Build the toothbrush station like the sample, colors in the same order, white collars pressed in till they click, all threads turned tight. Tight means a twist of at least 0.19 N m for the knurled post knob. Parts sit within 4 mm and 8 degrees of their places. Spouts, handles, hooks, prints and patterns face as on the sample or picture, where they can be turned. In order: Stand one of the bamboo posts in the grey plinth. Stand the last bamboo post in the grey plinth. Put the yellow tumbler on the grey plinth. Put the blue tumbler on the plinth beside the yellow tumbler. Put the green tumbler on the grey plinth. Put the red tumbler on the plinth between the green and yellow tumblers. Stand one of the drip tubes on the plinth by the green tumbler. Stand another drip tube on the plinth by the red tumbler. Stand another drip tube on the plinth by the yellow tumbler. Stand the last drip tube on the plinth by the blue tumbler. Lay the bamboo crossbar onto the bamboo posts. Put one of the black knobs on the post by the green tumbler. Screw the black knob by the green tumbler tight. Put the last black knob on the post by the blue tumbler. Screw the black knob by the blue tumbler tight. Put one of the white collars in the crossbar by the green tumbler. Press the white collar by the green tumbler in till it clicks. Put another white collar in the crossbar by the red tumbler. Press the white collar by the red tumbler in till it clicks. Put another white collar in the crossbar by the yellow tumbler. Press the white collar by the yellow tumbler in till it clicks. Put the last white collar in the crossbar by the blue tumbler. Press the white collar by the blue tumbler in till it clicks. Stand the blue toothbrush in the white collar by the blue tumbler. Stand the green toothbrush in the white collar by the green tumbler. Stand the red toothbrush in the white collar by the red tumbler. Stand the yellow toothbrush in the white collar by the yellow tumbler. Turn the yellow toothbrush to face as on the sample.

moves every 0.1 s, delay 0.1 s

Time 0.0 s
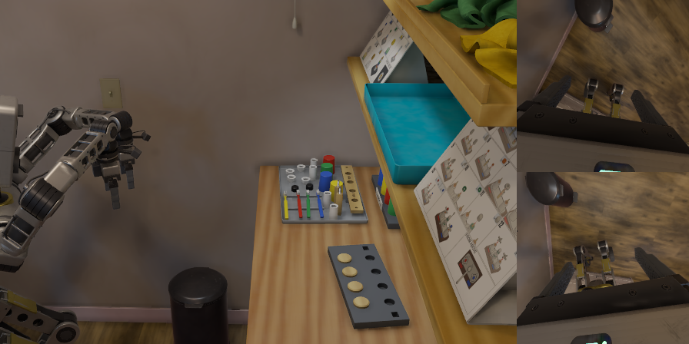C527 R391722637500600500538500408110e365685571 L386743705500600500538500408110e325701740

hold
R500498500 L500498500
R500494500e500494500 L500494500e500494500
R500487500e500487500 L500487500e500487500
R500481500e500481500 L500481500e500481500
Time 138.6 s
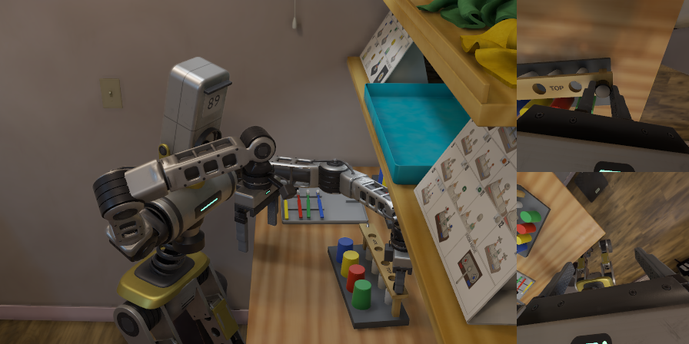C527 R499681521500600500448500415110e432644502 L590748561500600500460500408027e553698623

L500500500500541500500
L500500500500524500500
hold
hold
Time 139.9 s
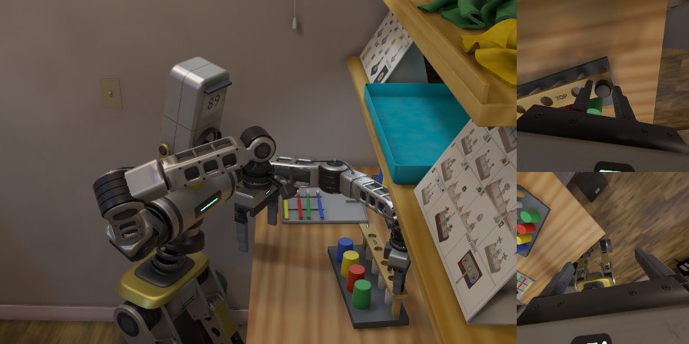C527 R499681521500600500448500415110e432644502 L590748561500600500475500403037e553698622

L500500500500444500500
L500500500500444500500
L500500500500444500500
L500500500500444500500
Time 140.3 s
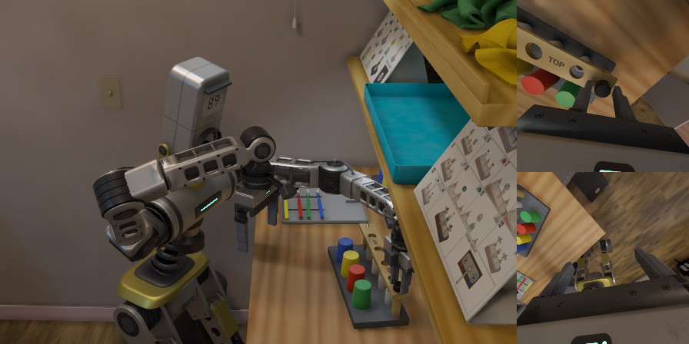C527 R499681521500600500448500415110e432644502 L590748561499600500554500416037e553698622

L500500500500444500500
L500500500500444500500
L500500500500444500500
L500500500500444500500
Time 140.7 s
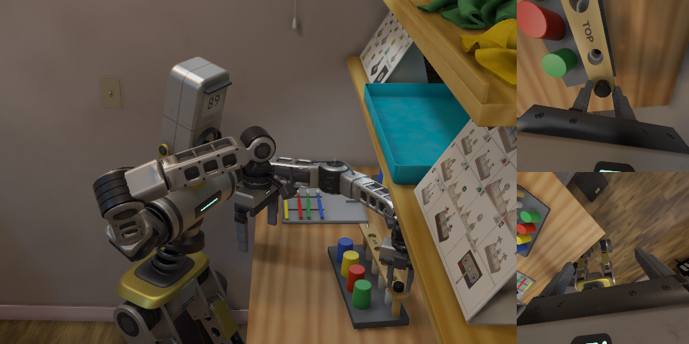C527 R499681521500600500448500415110e432644502 L590748561499600500598501482037e553698622

L500500500500443500500
L500500500500443500500
L500500500500444500500
L500500500500444500500
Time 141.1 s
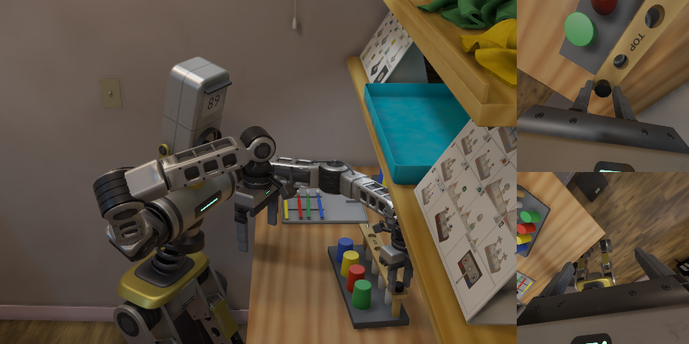C527 R499681521500600500448500415110e432644502 L590748561500600499580501560037e553699623

L500500500500444500500
L500500500500444500500
L500500500500444500500
L500500500500444501500
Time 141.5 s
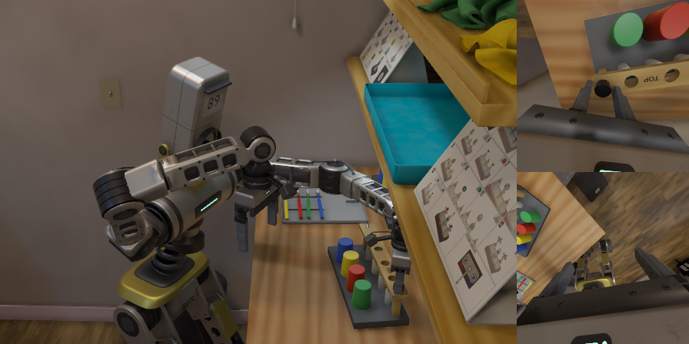C527 R499681521500600500448500415110e432644502 L590748561500600499510501599037e553699623

L500500500500444501500
L500500500500444500500
L500500500500444500500
L500500500500443500500
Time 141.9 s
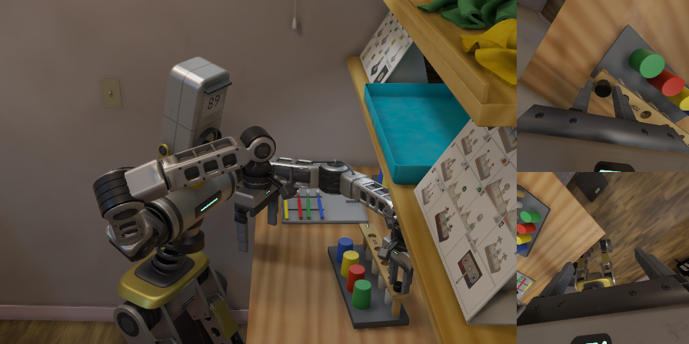C527 R499681521500600500448500415110e432644502 L590748561500600499434501575037e553699623

L500500500500443501500
L500500500500445501500e499496500
L500500500500451500500
L500499500500460500500
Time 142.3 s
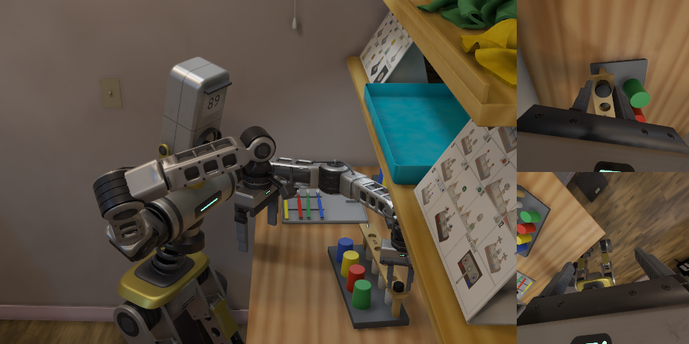C527 R499681521500600500448500415110e432645503 L590748561500600500400500504037e553698623

L500500500500476500500
hold
hold
hold
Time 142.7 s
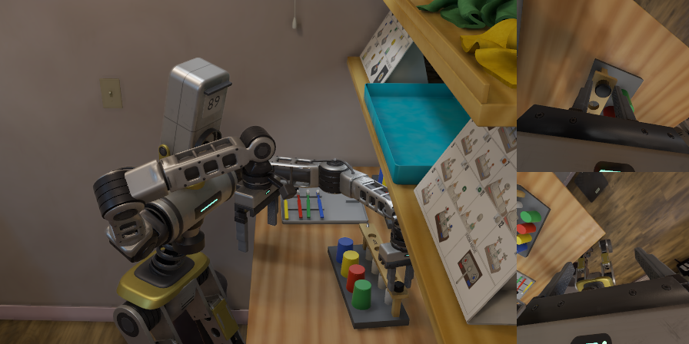C527 R499681521500600500448500415110e432645503 L590748561501600500403500475037e553698623

L500500500500513500487
L500500500500527500500
L500500500500540500500
L500500500500550500500
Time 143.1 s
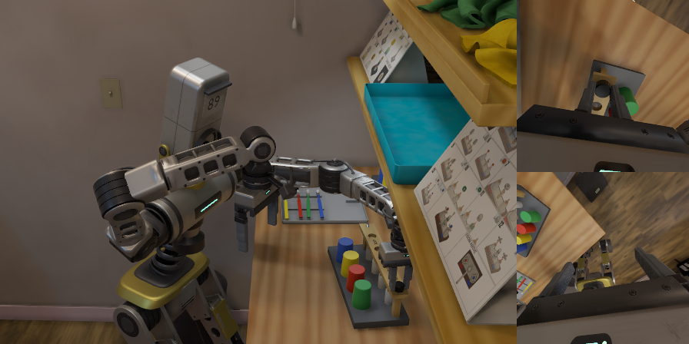C527 R499681521500600500448500415110e432645503 L590748561500600500400500501027e553698623

L500500500500555500500
L500500500500556500500
L500500500500556500500
L500500500500557499500
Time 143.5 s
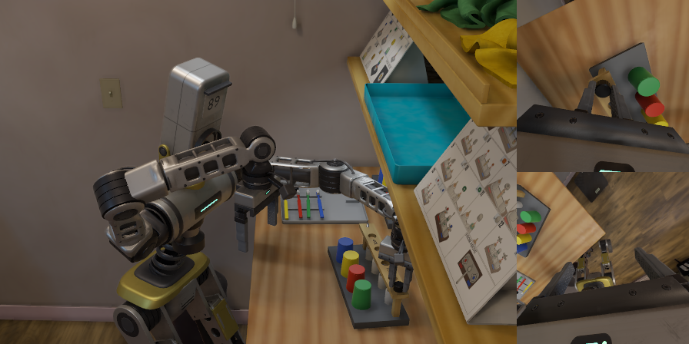C527 R499681521500600500448500415110e432645503 L590748561500600499431500572027e553698623

L500500500500557499500
L500500501500556499500
L500500500500556500500
L500500500500556500500
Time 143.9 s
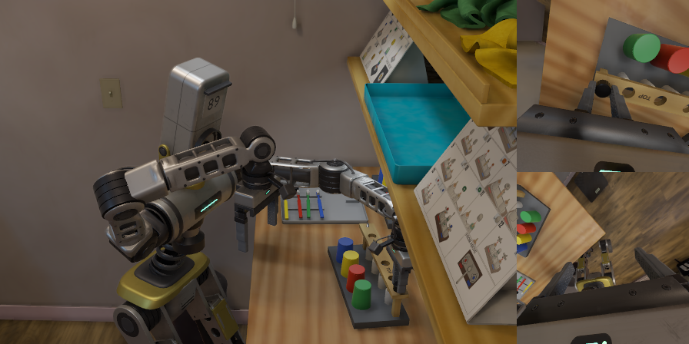C527 R499681521500600500448500415110e432645503 L590748561500600499506501600027e553698623

L500500500500556499500
L500500500500556499500
L501500500500556499500
L501500500500556500500
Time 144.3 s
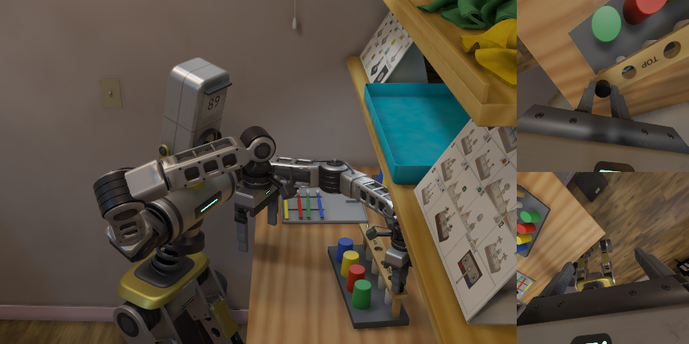C527 R499681521500600500448500415110e432645503 L590748561499600500577501564027e553698623

L501500500500557500500
L500500500500557499500
L500500500500556499500
L500500500500556500500
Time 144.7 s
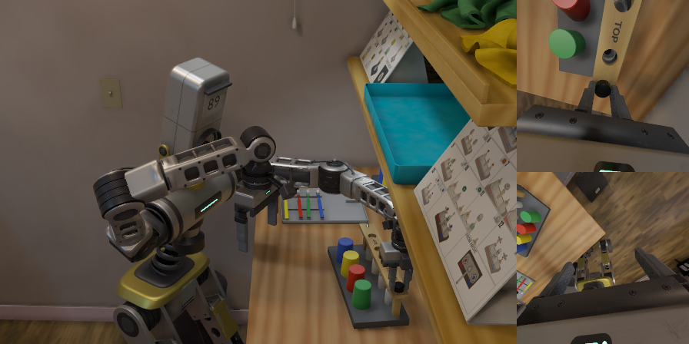C527 R499681521500600500448500415110e432645503 L590748561500600500599500486027e553698623

L501500500500556500500
L500500500499556500500
L500501500499556500500
L500501500500556500500
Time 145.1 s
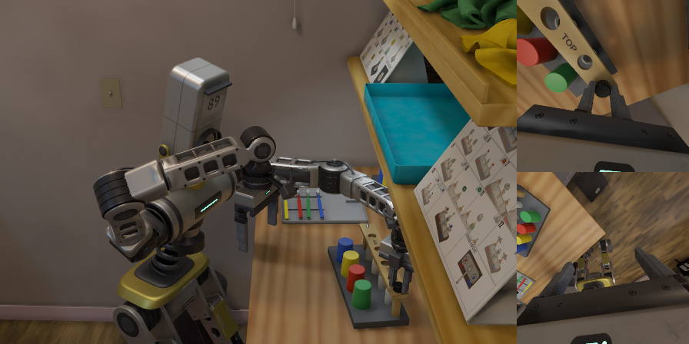C527 R499681521500600500448500415110e432645503 L590748561500600500558500418027e553698623

L500501500500557500500
L500501500500557500500
L500501500500556500500
L500501500500555500500
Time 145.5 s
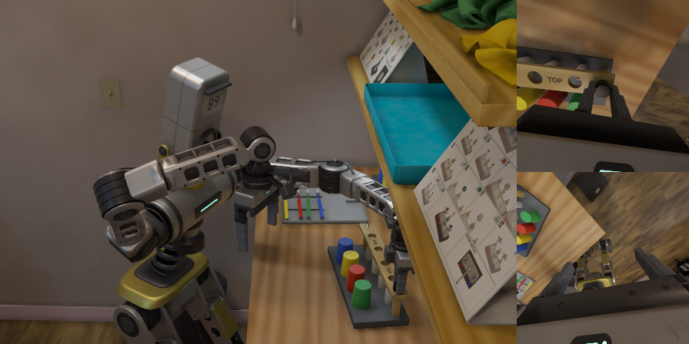C527 R499681521500600500448500415110e432645503 L590748561500600500479500402027e553698623

L500501500500549500500
L500501500500540500500
L500501500500524500500
hold
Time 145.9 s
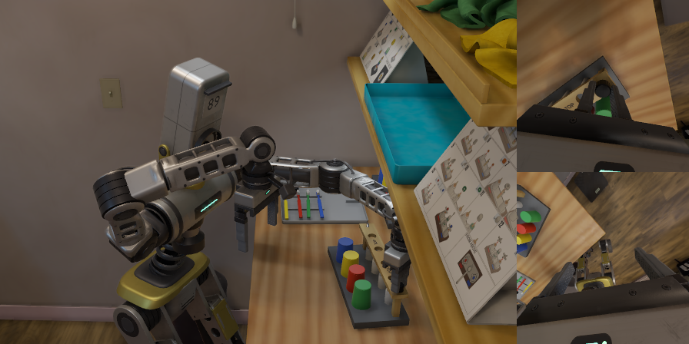C527 R499681521500600500448500415110e432645503 L590748561501600500424501435027e553698623

hold
hold
L500501500500488500510
L500501500500473500500
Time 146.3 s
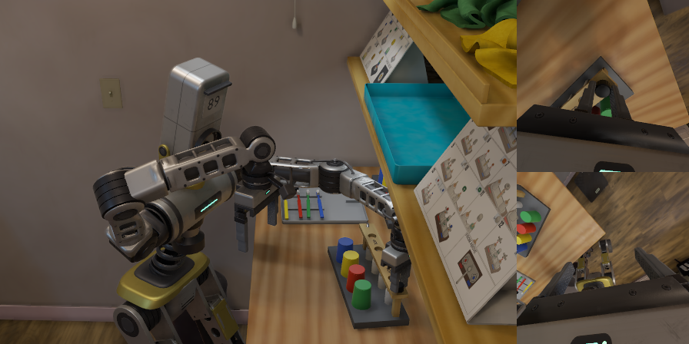C527 R499681521500600500448500415110e432645503 L590748561501600500423500436028e553698623

L500500500500459500500
L500499500500450500500
L500499500500445500500
L500500500499444500500
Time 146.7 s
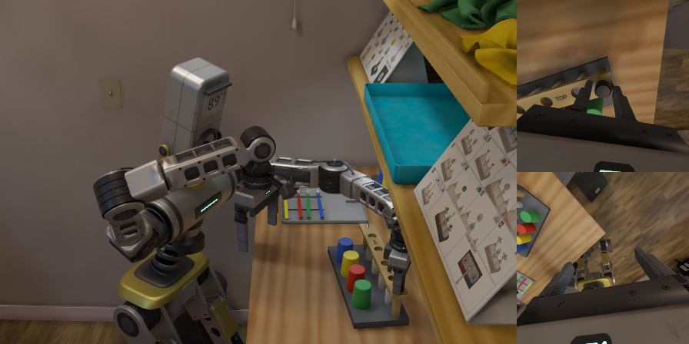C527 R499681521500600500448500415110e432645503 L590748561500600501475501403037e553698622

L500500500499444500500
L500500500500444501500
L500500500500444501500
L500500499500444500500
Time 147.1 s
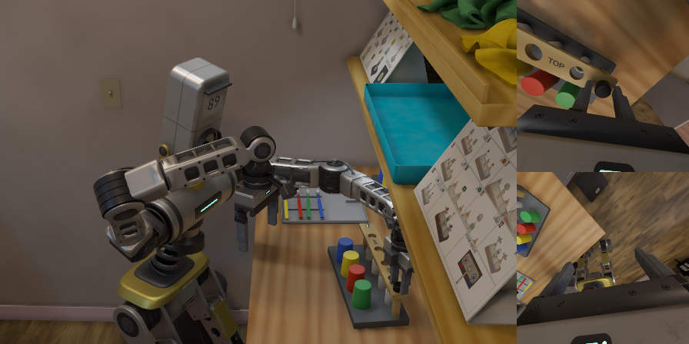C527 R499681521500600500448500415110e432645503 L590748561499600500554501416037e553698622

L500500500500443500500
L500500500500443500500
L500500500500444500500
L500500500500444500500
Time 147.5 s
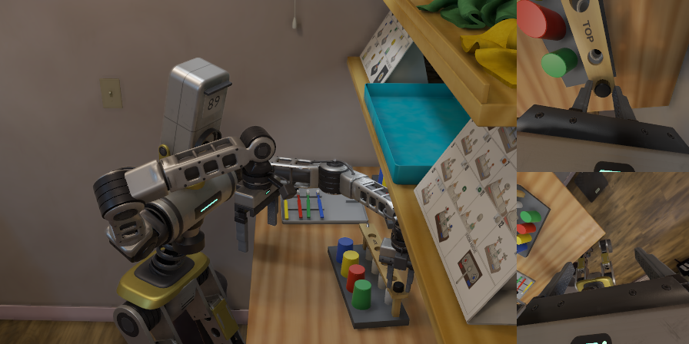C527 R499681521500600500448500415110e432645503 L590748561499600500599500483037e553698623

L500500500500444500500
L500500500500444500500
L500500500500444500500
L500500500500444500500
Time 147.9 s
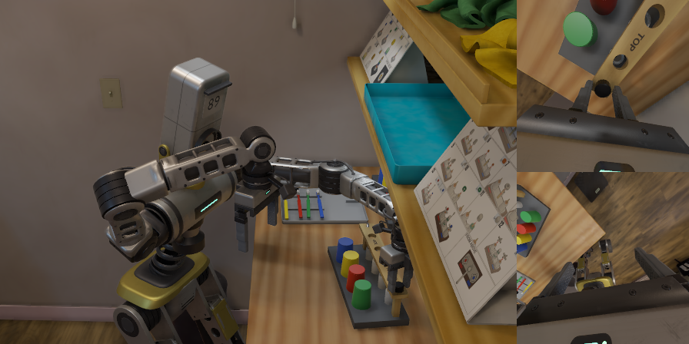C527 R499681521500600500448500415110e432645503 L590748561500600500580500560037e553699623

L500500500500444500500
L500499500500444501500
L500499500500444501500
L500500499500443500500
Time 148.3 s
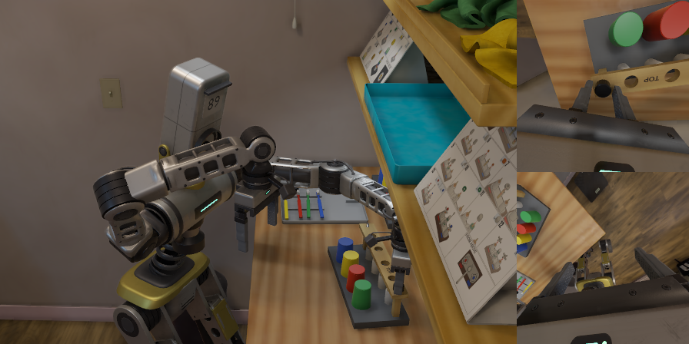C527 R499681521500600500448500415110e432645503 L590748561499600499510501599037e553699623

L500500500500443500500
L500500500500444500500
L500500500500444500500
L500500500500444500500
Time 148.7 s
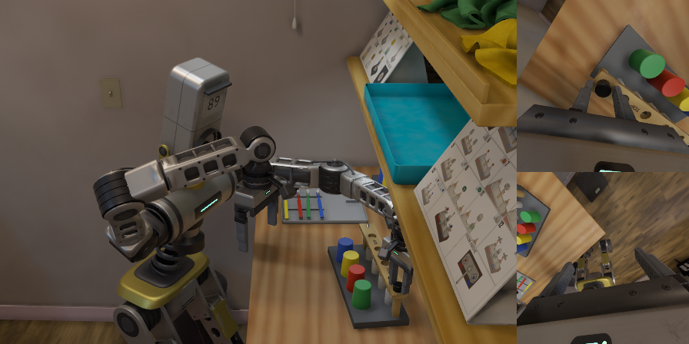C527 R499681521500600500448500415110e432645503 L590748561500600499434501575037e553699623

L500500500500444500500
L500500500500445501500
L500500500500451501500
L500500500500459500500
